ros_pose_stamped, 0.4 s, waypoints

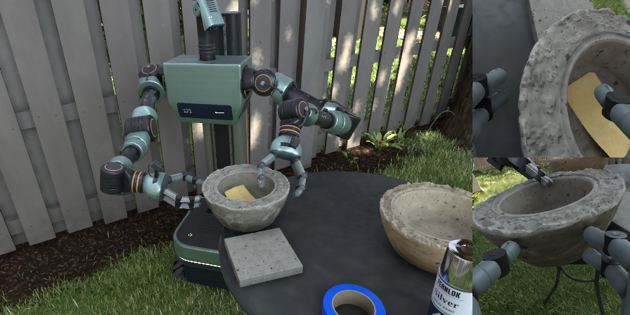R 609 160 807, -26 94 -21, 96 23 -15, 61, tips 0 -40 145, 12 39 147, -12 39 147. L 551 377 813, 71 -5 -71, 24 -92 31, 84, tips 0 51 145, 12 -50 147, -12 -50 147. Camera 1401 528 1330, -86 -27 -44, -28 96 -4
right_pose: {position: {x: 0.6087, y: 0.1596, z: 0.8069}, orientation: {x: -0.519, y: -0.579, z: -0.342, w: 0.527}}
right_gripper: {position: 0.0614}
right_thumb: {thumb_x: 0.0000, thumb_y: -0.0396, thumb_z: 0.1451}
right_index: {index_x: 0.0115, index_y: 0.0389, index_z: 0.1469}
right_middle: {middle_x: -0.0115, middle_y: 0.0389, middle_z: 0.1469}
left_pose: {position: {x: 0.5511, y: 0.3770, z: 0.8128}, orientation: {x: 0.907, y: 0.176, z: 0.370, w: 0.100}}
left_gripper: {position: 0.0837}
left_thumb: {thumb_x: 0.0000, thumb_y: 0.0511, thumb_z: 0.1452}
left_index: {index_x: 0.0115, index_y: -0.0498, index_z: 0.1467}
left_middle: {middle_x: -0.0115, middle_y: -0.0496, middle_z: 0.1466}

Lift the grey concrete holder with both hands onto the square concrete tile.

right_pose: {position: {x: 0.6059, y: 0.1690, z: 0.8069}, orientation: {x: -0.522, y: -0.577, z: -0.345, w: 0.525}}
right_gripper: {position: 0.0610}
right_thumb: {thumb_x: 0.0000, thumb_y: -0.0396, thumb_z: 0.1452}
right_index: {index_x: 0.0115, index_y: 0.0388, index_z: 0.1461}
right_middle: {middle_x: -0.0115, middle_y: 0.0388, middle_z: 0.1461}
left_pose: {position: {x: 0.5454, y: 0.3751, z: 0.7968}, orientation: {x: 0.906, y: 0.183, z: 0.368, w: 0.100}}
left_gripper: {position: 0.0827}
left_thumb: {thumb_x: 0.0000, thumb_y: 0.0510, thumb_z: 0.1452}
left_index: {index_x: 0.0115, index_y: -0.0493, index_z: 0.1467}
left_middle: {middle_x: -0.0115, middle_y: -0.0491, middle_z: 0.1467}
